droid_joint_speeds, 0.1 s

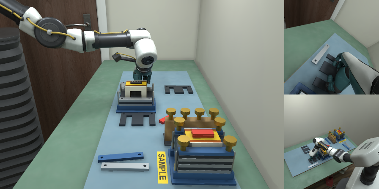R joints 46 20 43 51 -87 -80, 548 -319 11, -8 3 -100, 41 91 0, 20, tips 18 23 106, 17 71 107, 6 45 63, -10 43 56, -22 42 51. Torso joints 385. Base. Camera 168 -1111 398, 41 81 -41, 89 -46 -1

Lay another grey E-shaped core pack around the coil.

[-0.21, 0.07, 0.74, 0.09, -0.33, 0.42, 0.95, 0.000, 0.000, 0.000, 0.000, 0.000, 0.000, 0.000, 0.000, 0.000, 0.000, 0.000, 0.000, 0.000, 0.000, 0.000, 0.000, 0.000, 0.000, 0.00]
